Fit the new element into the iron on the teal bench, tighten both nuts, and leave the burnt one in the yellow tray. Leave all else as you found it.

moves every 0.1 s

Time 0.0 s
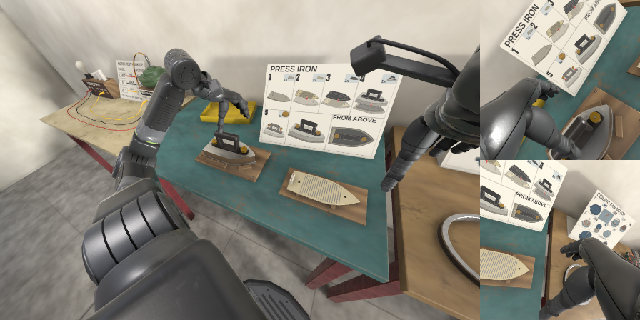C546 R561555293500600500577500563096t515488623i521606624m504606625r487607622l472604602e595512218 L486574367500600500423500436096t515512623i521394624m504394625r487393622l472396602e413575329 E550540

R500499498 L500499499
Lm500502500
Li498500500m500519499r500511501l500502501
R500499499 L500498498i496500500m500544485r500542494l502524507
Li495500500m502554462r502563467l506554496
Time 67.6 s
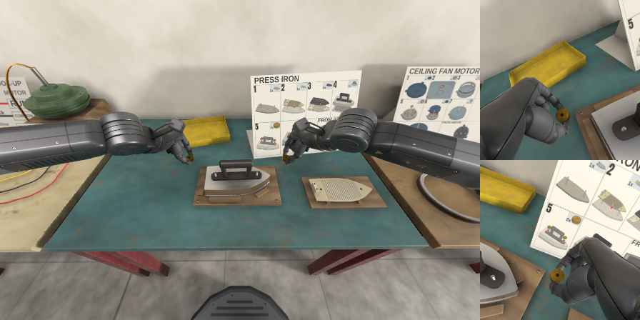C547 R541594343471596499496500600010t515529624i515563625m506545563r490542556l478542551e619548271 L457595343530596501503500400009t515470624i515436625m506455563r490457555l478458551e379534274 E500537

R525528511 L479530510
R511536505e502511497 L491535505
R503534500 L498533500
R500526499 L499525499
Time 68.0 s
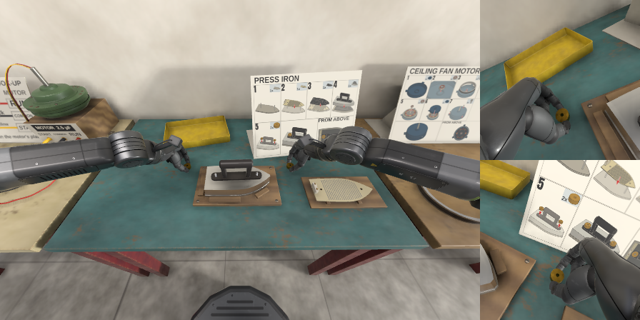C547 R546608345471596499496500600010t515529624i515563625m506545563r490542556l478542551e621553268 L453608345530596501503500400009t515470624i515436625m506455563r490457555l478458551e378541274 E500537

R500517498 L500517498
R499512499t501510497i502490497 L500511499t500490498i501509498
R500506499t500503499i500497499 L501505499t500497499i500503499
Rt500499500i500501500 Lt500501500i500499500
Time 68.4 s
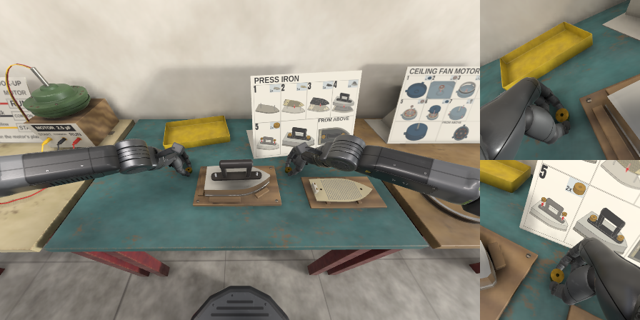C547 R546613345471596499496500600011t515529624i515564625m506545563r490542556l478542551e621555269 L453613346530596501504500400010t515470624i515435625m506455563r490457555l478458551e378544275 E500537

Rt500499500i500501500 Li500499500
Rt500498500i500501500 L500499499t500502500i500499500
Rt500497500i500501500 Lt500503500i500498500
Rt500493500i500505500m500499502r500499501l500499501 Lt500508500i500494500m500500502r500501501l500501501
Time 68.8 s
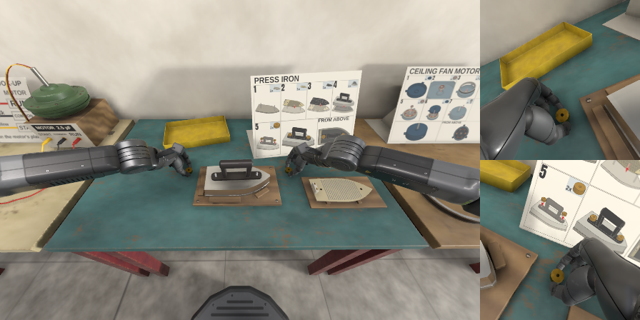C547 R546613345471596499496500600014t515527624i515566625m506545563r490542556l478542551e621555269 L453613346530596501504500400014t515473624i515433625m506455563r490457555l478458551e378544275 E500537

Rt500491501i500508500m500499505r501497503l500500503 Lt500509500i500494500m500501506r500501502
Rt500491501i500509500m500498507r500498506l500499504 Lt500509500r500502506l501502505
Rm500499507l501498506 Lt501506500m500500506r500501504l501501504
Rt500495500i500501500m500500506r500500503 Lt500502500m500500506r500501506
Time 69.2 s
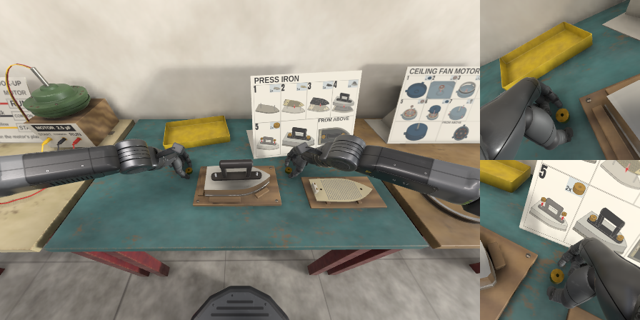C547 R546612345471596499496500600025t515519624i515575625m506543571r490540562l478540557e621555269 L453613346530596501504500400026t515482624i515427625m506456570r490459561l478460555e378544275 E500537

Ri500498500r500500502l500500502 Lt500498500r500501505l501501503
Rr500500502l500500502
Rt500499500r500500502 Lm500500501l500501502
Rr500500502 Lt500498501r500500501l500500502
Rt499500500r500500502l501499501 Lt500499500
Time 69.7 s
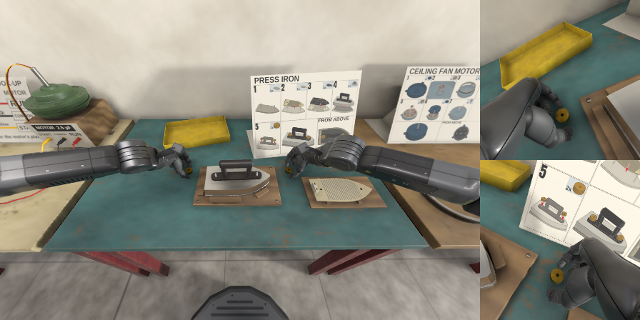C547 R546613345471596499496500600026t515518624i515573625m506544574r490540565l478540559e621555269 L453613346530596501504500400023t515480624i515427625m506457574r490460566l479462559e378544275 E500537

R500495499t499501500 L500493499e502493501
R500487499 L500483499
R500475500t500502500 L500468500500500500500
R500465499 L500457499
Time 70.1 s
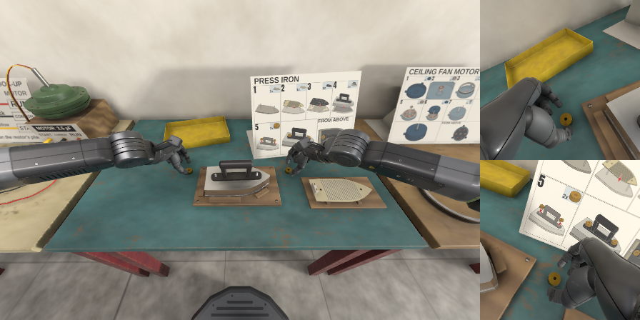C546 R546607345471596499496500600025t515519624i515573625m506544574r490540566l479539560e621554269 L453605346530596501504500400023t515479624i515427625m506457574r490460566l479461559e378540274 E500537

R500459499500501500500 L502448499
R500458498t500501500 L504445498e501476496
R500465498 L509449497500500501500t500506500i500494500
R500473499e499488501 L517458494500500502500
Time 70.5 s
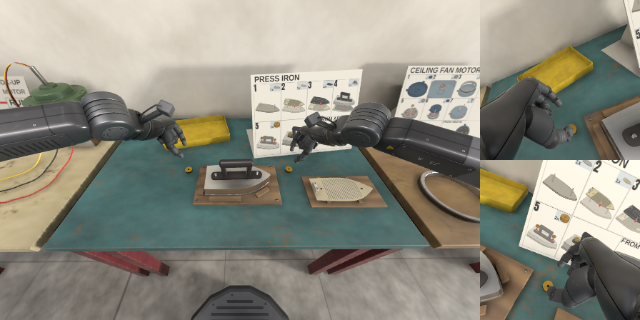C547 R546590344471596499497500600024t515520624i515573625m506544574r490540566l479539560e622548268 L455583345529596502504500400027t515482624i515424625m506457574r490460566l479461559e378531271 E500537

R500483500 L525468492499501504500
L530480490499501507500
R500498499 L533489489499500508500
R500499499 L534496489500500507500
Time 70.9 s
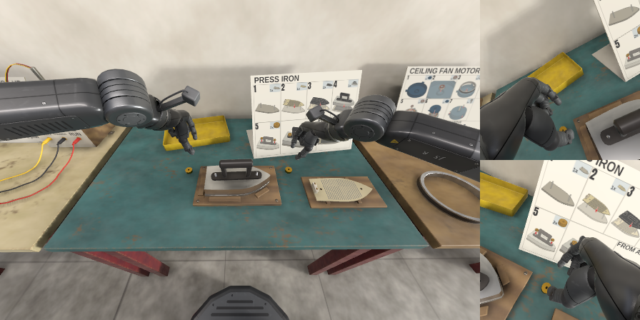C547 R546588344471596499497500600023t515520624i515573625m506544574r490540566l479539560e621546268 L467576341520598500504500400031t515485624i515421625m506457574r490460566l479461559e386523278 E500537

L534499489500500507500
L534501488500501507500e534484521
L533501488500501506500e534483518
L533501488499500506500
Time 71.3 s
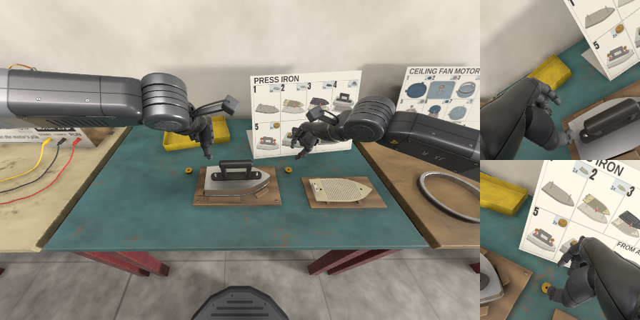C547 R546588345471596499497500600023t515520624i515573625m506544574r490540566l479539560e621546268 L481577336511599500503500400031t515485624i515421625m506457574r490460566l479461559e399517286 E500537

L533501488499500506500
L533502488500500506500
L531502489500500506500
L526501491500500505500
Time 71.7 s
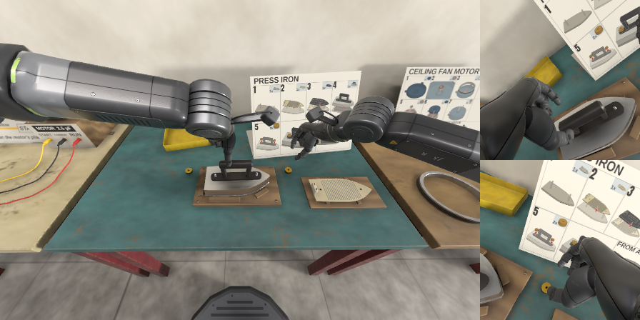C547 R546589345471596499497500600023t515520624i515573625m506544574r490540566l479539560e621546268 L494578332502600500503500400031t515485624i515421625m506457574r490460566l479461559e415513292 E500537

L517499493500501503500
L507499496
L501499498500500500500
hold
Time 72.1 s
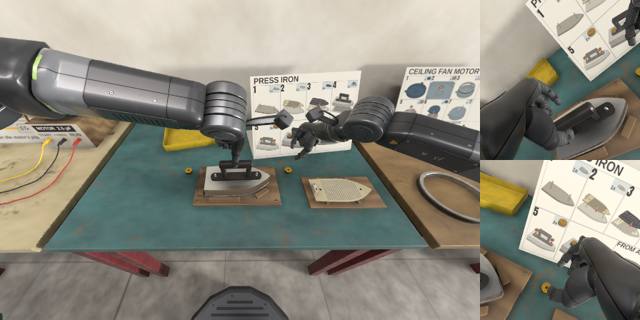C546 R546589345471596499497500600023t515520624i515573625m506544574r490540566l479539560e621546268 L497579330500600500502500400031t515485624i515421625m506457574r490460566l479461559e420512294 E500537

L499499499
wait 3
L498499500
Le501496498
L498499499
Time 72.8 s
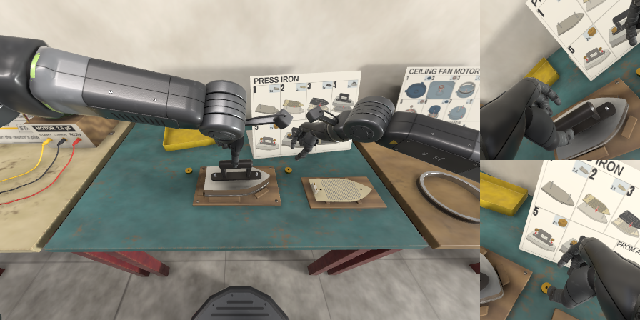C547 R546588345471596499497500600023t515520624i515573625m506544574r490540566l479539560e621546268 L497578331500600500503500400031t515485624i515421625m506457574r490460566l479461559e420512293 E500537

hold
hold
L499508499
L500517499
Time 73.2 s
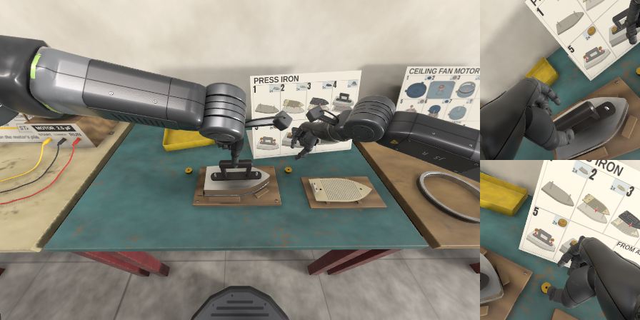C547 R546588345471596499497500600023t515520624i515573625m506544574r490540566l479539560e621546268 L497581331500600500503500400031t515485624i515421625m506457574r490460566l479461559e420511293 E500537

L500521498
L500518499
L499511499
hold
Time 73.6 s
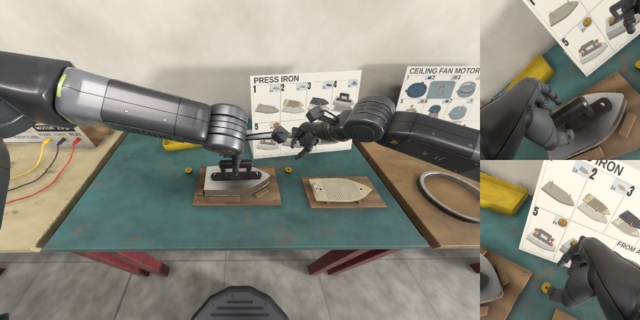C547 R546588344471596499497500600023t515520624i515573625m506544574r490540566l479539560e621546268 L497587330500600500502500400031t515485624i515421625m506457574r490460566l479461559e421515295 E500537

hold
Lt500497500i500502500
Lt500495500i500505500
hold
Lt500496500i500504500
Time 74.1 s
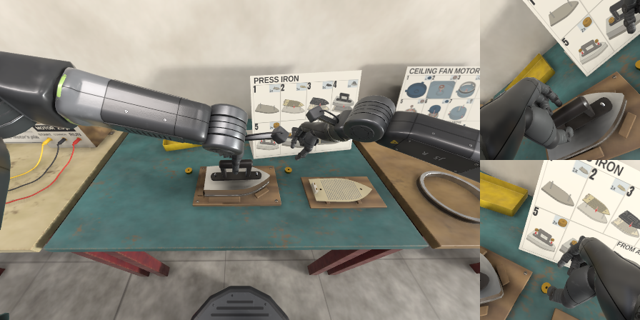C547 R546588344471596499497500600023t515520624i515573625m506544574r490540566l479539560e621546268 L497587330500600500502500400025t515481624i515426625m506457574r490460566l479461559e421515296 E500537

Lt500497500i500504500
Lt500497500
Lt500497500i500503500
Lt500497500i500504500
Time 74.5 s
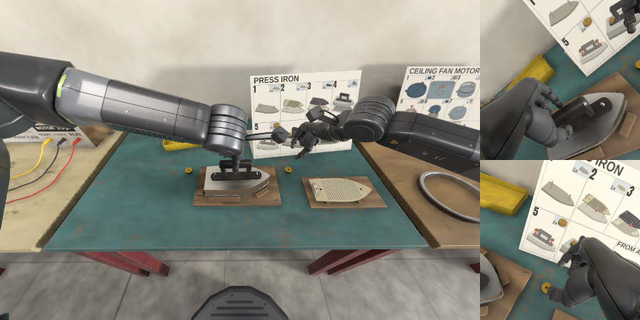C547 R546588344471596499497500600023t515520624i515573625m506544574r490540566l479539560e621546268 L497587330500600500503500400019t515477624i515429625m506457574r490460566l479461559e421515296 E500537

Lt500497500
Lt500497500i500504500
Lt500497500i500503500
Lt500497500i500504500
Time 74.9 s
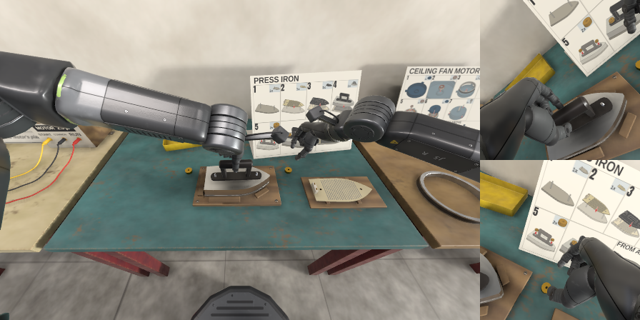C547 R546588344471596499497500600023t515520624i515573625m506544574r490540566l479539560e621546268 L497587330500600500503500400014t516474624i515433625m506457574r490460566l479461559e421515296 E500537

Lt500497500i500499500
Lt500496500
Lt500497499i501505499
Lt500492498i501511498m500500497r500500497l500499498
L499497499t501488496i502515496l501500497
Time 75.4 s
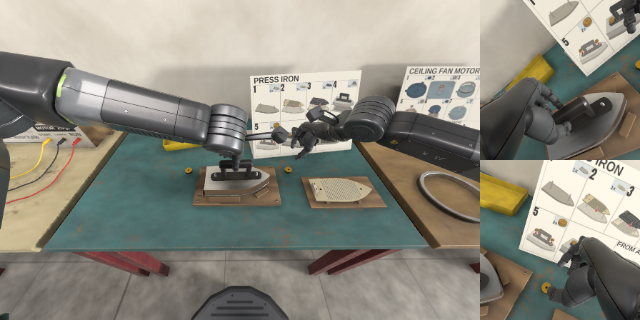C547 R546588344471596499497500600023t515520624i515573625m506544574r490540566l479539560e621546268 L497587330500600500503500400012t516472624i516434625m506457573r490460565l479461559e421515296 E500537

L499488499t501487496m500500497r500500497l501499497
L499477499t501486496m500500497r500500497l501499497
L499468499m500500497r500500497
L500464499m500500497r500500497l500500498e497483490
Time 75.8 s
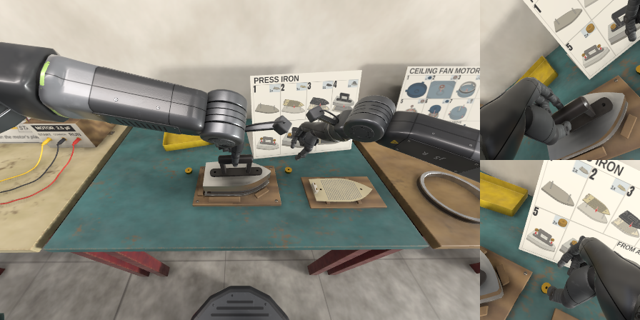C547 R546588344471596499497500600023t515520624i515573625m506544574r490540566l479539560e621546268 L497580330500600500503500400011t516472624i516435625m507456569r490460561l479460555e420512294 E500537

L500467499500501500500m500500497r500500497l500500498
L500472499
L499484499m500500497r500499498l500499498
L499493499
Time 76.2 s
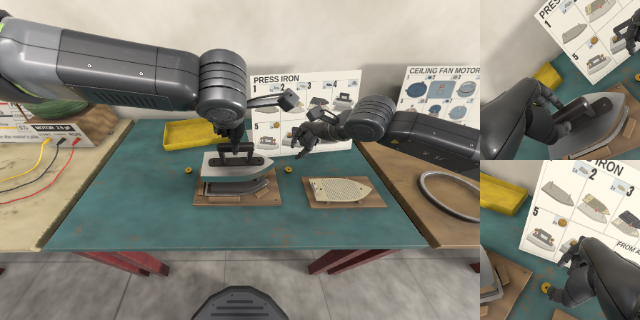C547 R546588344471596499497500600023t515520624i515573625m506544574r490540566l479539560e621546268 L497569330500600500502500400011t516472624i516435625m507456565r490459558l479460552e420508291 E500537

hold
Lm500499498r499499499l500499499
hold
L493498500
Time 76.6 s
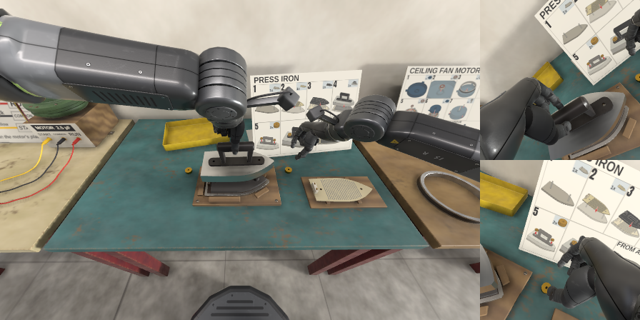C547 R546588344471596499497500600023t515520624i515573625m506544574r490540566l479539560e621545268 L497569330500600499502499400012t516472624i516435625m507455563r490458557l478458551e420508291 E500537

L484498503r500499499
L471498507
L460499510e469506489
L453499511500500501500e463507485
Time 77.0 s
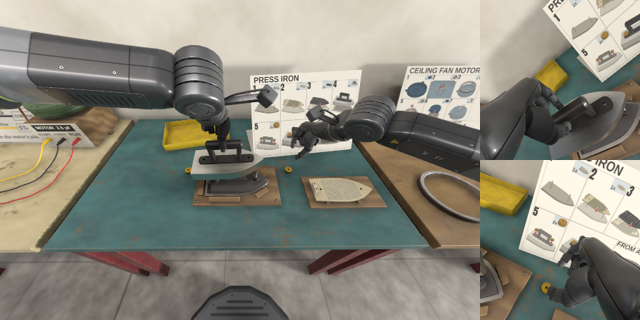C547 R546588344471596499497500600023t515520624i515573625m506544574r490540566l479539560e621546268 L487569333500600499502499400012t516472624i516435625m507455563r490458556l478458551e410510288 E500537

L451497511e463509483
L451498512e464511482
L451498512
L451498512500500501500
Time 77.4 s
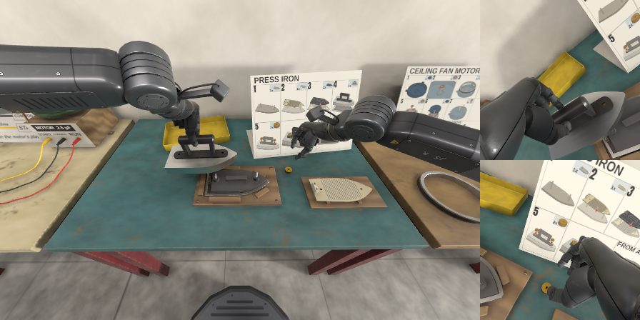C547 R546588344471596499497500600023t515520624i515573625m506544574r490540566l479539560e621546268 L467569339499600499502499400012t516472624i516435625m507455563r490457556l478458551e395514281 E500537

L451498512
L451498513e475512481
L452498512500501501500e477512481
L452497512e479512481
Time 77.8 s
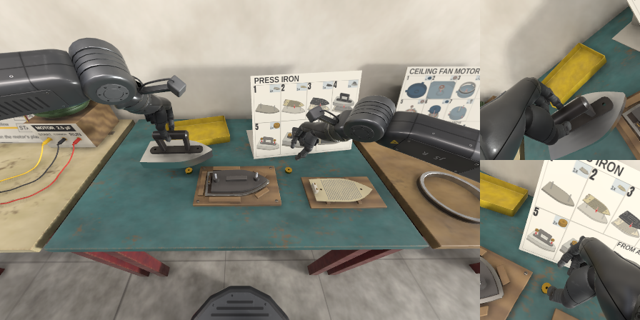C547 R546588344471596499497500600023t515520624i515573625m506544574r490540566l479539560e621546268 L447569345498600499501499400012t516471624i516435625m507455563r490457556l478458551e384520273 E500537

L452498512e482512483
L452498512
L452498512500500501500
L453502511
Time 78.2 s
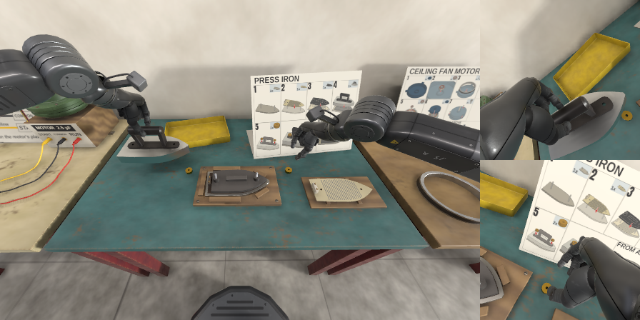C547 R546588344471596499497500600023t515520624i515573625m506544574r490540566l479539560e622546268 L427569351497600499501499400012t516472624i516435625m507455563r490457556l478458551e377525266 E500537

L456509511t502487497
L466522508e493512494
L479535505500500501500e495513498
L492540501e497513501
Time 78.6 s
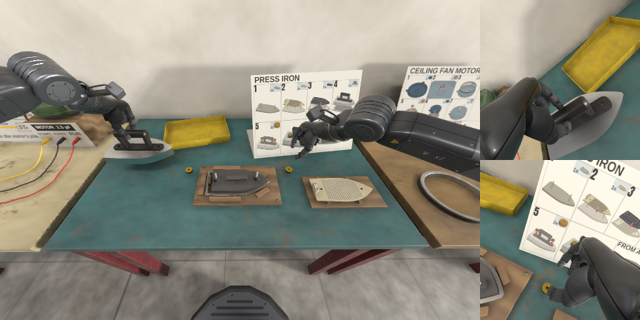C547 R546588344471596499497500600023t515520624i515573625m506544574r490540566l479539560e622546268 L413578355497600498500498400012t516472624i516435625m507455563r490457556l478458551e373530263 E500537

L499536499e498512502
L501527498e499508502
L501517499
L500509499500500499500t500493498i500506498
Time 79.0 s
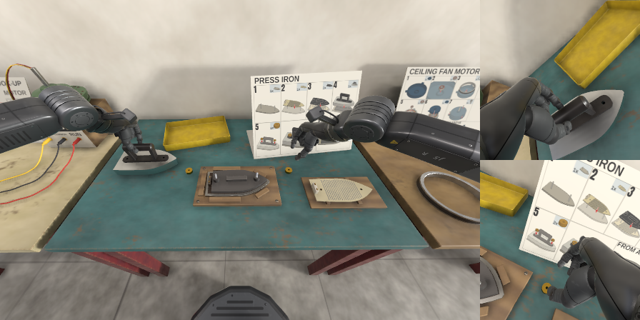C547 R546588345471596499497500600023t515520624i515573625m506544574r490540566l479539560e622546268 L412591355496600498500498400012t516472624i516435625m507455563r490457556l478458551e373535264 E500537

Lt499500500i500501500
Lt500501500i500499500
L501499499t500502500
Lt500502500i500499500
Lt500503500i500498500
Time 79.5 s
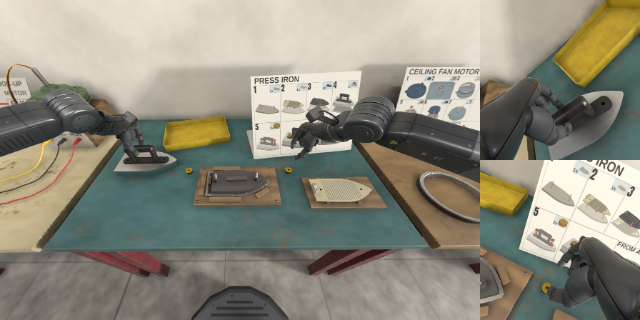C547 R546589345471596499497500600023t515520624i515573625m506544574r490540566l479539560e622546268 L412592355497600498501498400015t516474624i515432625m507455563r490457556l478458551e373535264 E500537

Lt500508500i500491500m500501504r500500503l500501503
Li500492500m500502507r500501504
Lt499505500i500495500m500501509r500503504l501502506
Lr500501505l500501503
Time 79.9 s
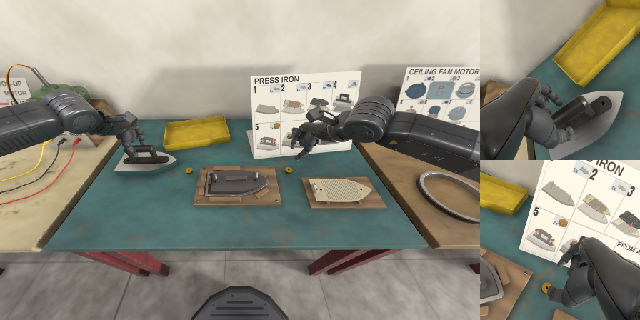C546 R546588345471596499497500600023t515520624i515573625m506544574r490540566l479539560e621546268 L412593355497600498500498400026t516481624i515424625m507457571r490460561l479460556e372535264 E500537

Lm500499504r500501505l500500503
Lt500501500r500500504l500500502
hold
Lm500500501r500500501
Lr500500501l501500501
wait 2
Ll500501501
L501499499
hold
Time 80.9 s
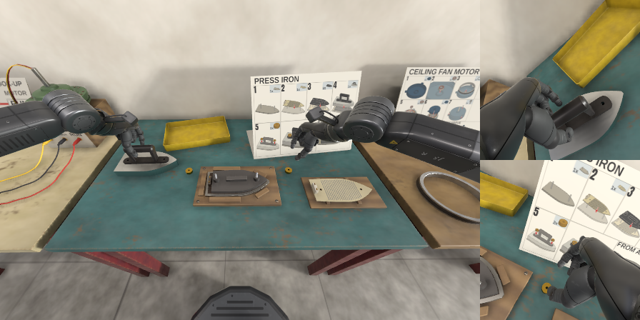C546 R546588345471596499497500600023t515520624i515573625m506544574r490540566l479539560e621546268 L413593355497600498501498400027t515482624i515424625m507456574r490460566l479461560e373535264 E500537

hold
hold
L501488499
L504478498t500497500i500502500
L516473494500502498500t500498500
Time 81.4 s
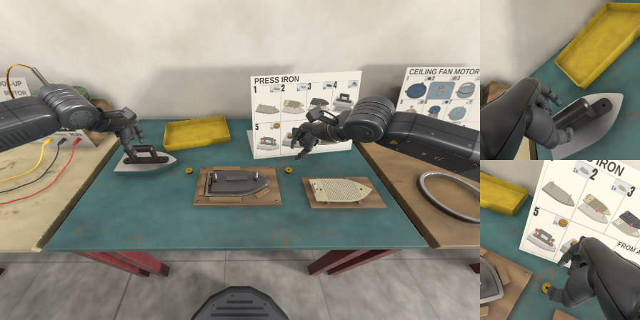C547 R546588345471596499497500600023t515520624i515573625m506544574r490540566l479539560e622546268 L413589355497600498501498400026t515482624i515425625m507456574r490460566l479461560e373534264 E500537

L530477489500504495500t500493499i500506499m500500499r500500499l500499499
L542486485500505494500t500497500i500503500m499500500r500499500l501500500e504491503
L548494483499506493500t500496500i500504500r500500499
L551498482499506492500t500501501i500500501m500500501r500500501
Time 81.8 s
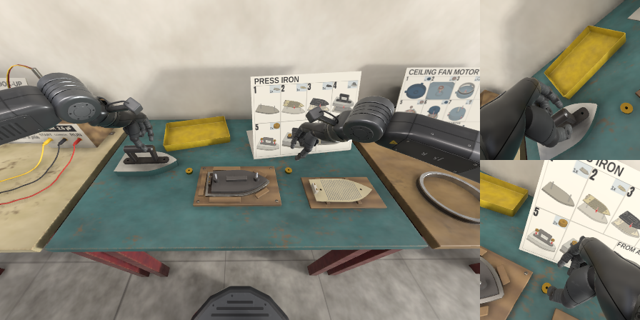C546 R546589345471596499497500600023t515520624i515573625m506544574r490540566l479539560e621546268 L429583350505600498494498400019t515477624i515429625m506457574r490460566l479461560e374531265 E500537

R499499499t500502500i500498500 L550501482499506491500t500497500i500504500m501500500r500500499
R491498496500498500500t500503500l500500499 L550500482499506491500t500501500i500499500r500500501
R481497492500495501500t501508499i501493499m500500498r500501498l500501498 L550500482499507491500r499500500e508496511
R468497487500492501500t500501500i500499500m500500501r500501500l500501500 L551500482499507491500m499500500r500500501
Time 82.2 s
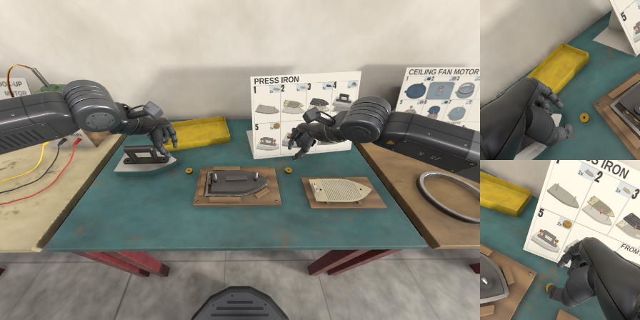C546 R543588344470595498494500600018t515524624i516570625m506544573r490540565l479539559e620546270 L450583342517598495485498401019t515477624i516429625m507457574r490460566l479461560e377531269 E500537

R460497483500490502500t500505499i500495499m499500500r500500499l500500499 L550500482500506492500r500500499
R454496481500489502500t499497501i499503501m500500501r500500501l500499501 L550500482500506492500r501500500
R453496481500489502500 L549501483499506492500r500500499e515498518
R451498481500488502500m500500501 L548506485499506492500r499500500e517498521
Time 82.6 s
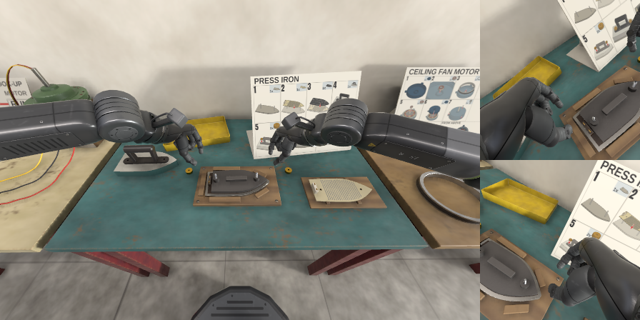C547 R525587337469595493479500598019t515524624i515571625m506543574r490540565l478539559e614546277 L471583334527596492476499403020t515477624i516429625m506457574r491460566l479461560e382530276 E500537

R453502482500488502500 L543512488500504493500
R459510486499491502500e479503519 L537519492500502496500
R468517490500495501500 L531523495500501498500
R478520494 L524523497r501500500
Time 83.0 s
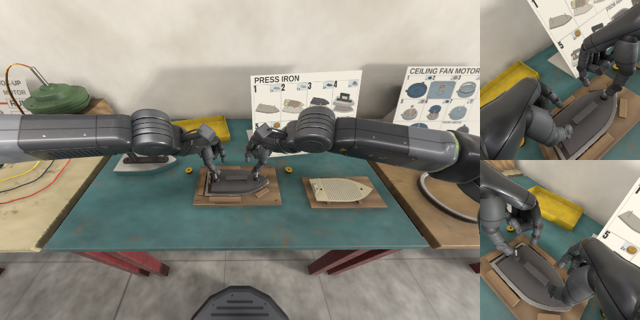C547 R508591331468594489467500594020t515523625i515572626m506543574r490540566l478539560e606547285 L487591330532594490472500404020t515477624i516429625m506457574r489460566l479461560e391531285 E500537

R487518497 L516518499
R494509499 L508508500
R498502499
L500499499
